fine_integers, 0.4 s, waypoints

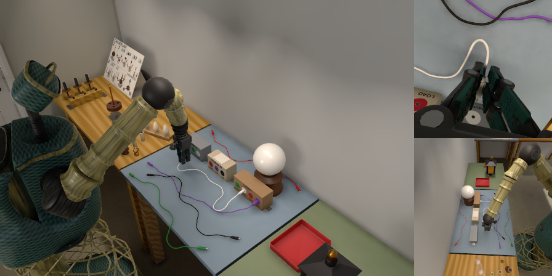R 631 88 66, 1 0 -100, -26 97 0, 11. Camera 212 -1362 1335, 28 74 -61, 92 -39 -6
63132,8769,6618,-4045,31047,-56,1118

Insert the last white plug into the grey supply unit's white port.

66105,10074,5797,-4058,31048,-56,0
